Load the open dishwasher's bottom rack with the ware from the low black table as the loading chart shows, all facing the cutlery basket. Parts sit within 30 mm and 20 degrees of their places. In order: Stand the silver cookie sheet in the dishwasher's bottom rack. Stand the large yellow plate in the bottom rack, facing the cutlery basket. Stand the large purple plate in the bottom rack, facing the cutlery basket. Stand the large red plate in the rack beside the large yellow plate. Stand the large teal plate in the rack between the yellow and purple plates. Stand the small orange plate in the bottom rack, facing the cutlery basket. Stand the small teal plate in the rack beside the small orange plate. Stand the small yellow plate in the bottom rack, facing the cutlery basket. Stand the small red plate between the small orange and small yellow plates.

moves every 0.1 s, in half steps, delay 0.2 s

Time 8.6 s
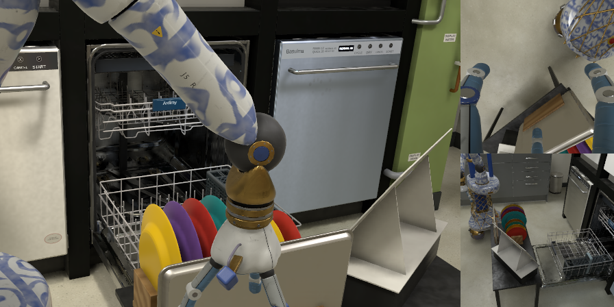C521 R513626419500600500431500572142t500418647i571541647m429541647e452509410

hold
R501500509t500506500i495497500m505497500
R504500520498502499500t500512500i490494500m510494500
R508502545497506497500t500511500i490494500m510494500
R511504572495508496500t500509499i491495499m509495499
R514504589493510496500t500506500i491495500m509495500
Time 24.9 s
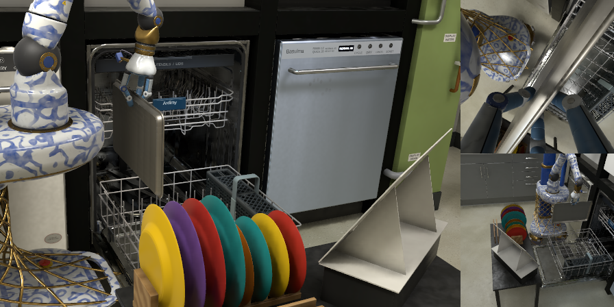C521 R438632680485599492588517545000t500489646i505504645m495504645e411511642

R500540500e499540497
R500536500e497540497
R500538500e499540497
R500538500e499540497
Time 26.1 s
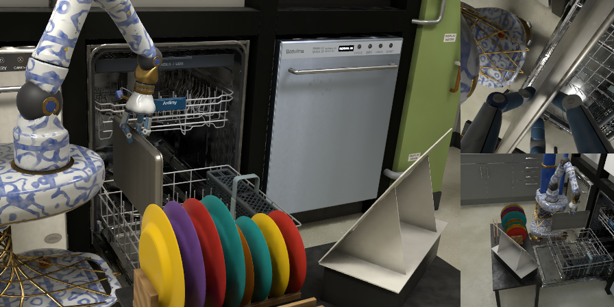C521 R438661680485598492588517545000t500489646i505504645m495504645e411539643

hold
R496504505501500498500
R492516512
R484532522501502496500
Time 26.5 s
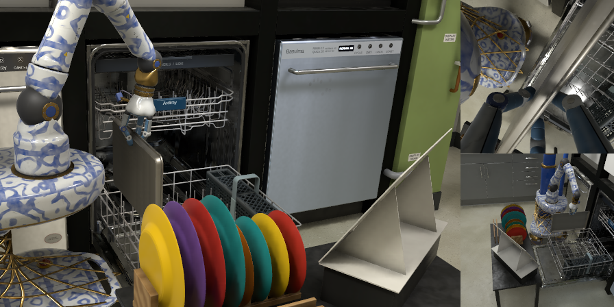C521 R438662680485599492588517545000t500489646i505504645m495504645e410542642

R478548528504502495500
R475564523504502493500
R478576514504502493500
R480582504504500493500
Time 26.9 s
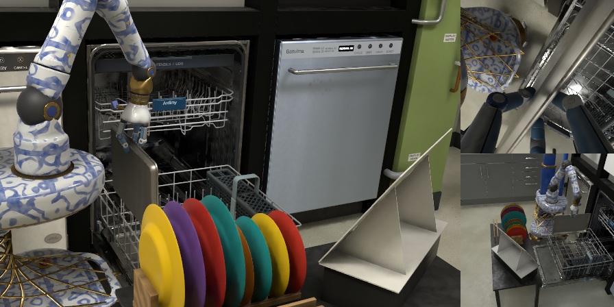C521 R434672685488599494589514544000t500489646i505504645m495504645e412544647

R483582494504500493500
R486576491504500493500
R488564492504500493500
R489550494
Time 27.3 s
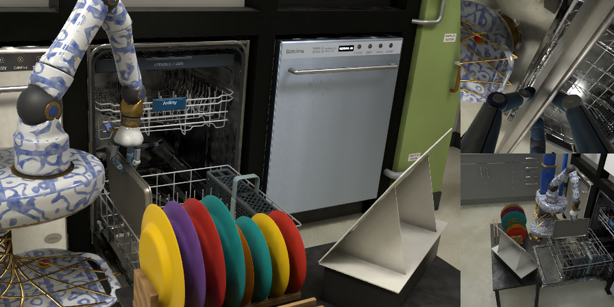C521 R430691686493600496589508544000t500489646i505504645m495504645e417552659

R493536496501500496500
R497524497
R497520497t500529479m532480467
R499512497503500499500t500518487i479487481m521487480
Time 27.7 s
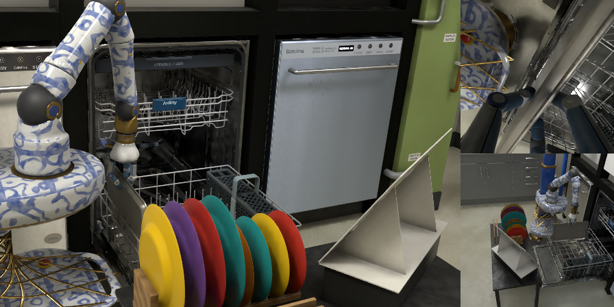C521 R428702685496600498589505544000t500489646i505504645m495504645e420560667

Rt500495497i504501497m496501496
Rt500480500i524513501m476513501
Rt500476501i527516502m473516502
Rt500480502i523513503m477513503
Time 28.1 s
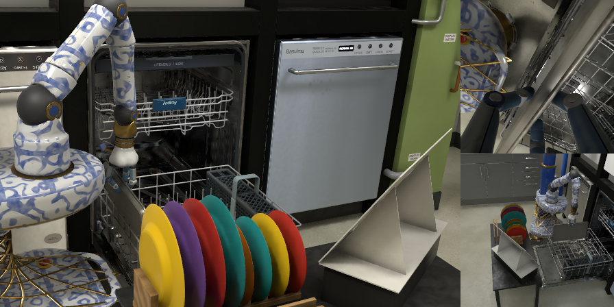C521 R428704684497600499589504545004t500485645i507504643m493504643e421562669

Rt500492500i510506501m490506501
Rt500499500
hold
hold
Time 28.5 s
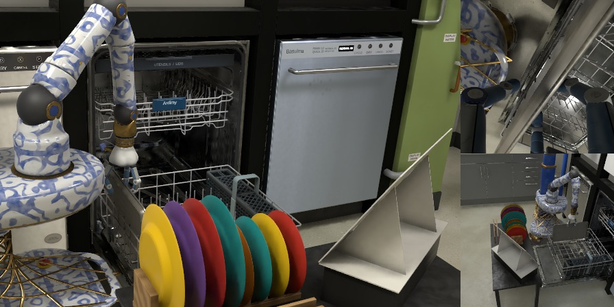C521 R428704684497600499589503544056t500464646i531518646m469518646e421562669

R505494504
R509486505m501500500
R511478506
R511468506
R504448499
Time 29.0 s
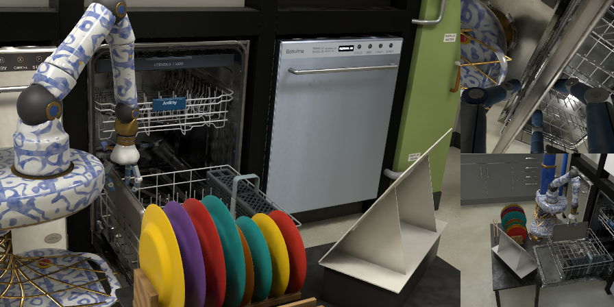C521 R429702685497600499589504544056t500464646i531518646m469518646e421561668

R503426492t500502500i498499500m502498500
R511414474497500501500t500508500i493496500m507496500
R522414455t500502500i499499500m501499500
R532428437499500504500t500508498i489494497m511494497
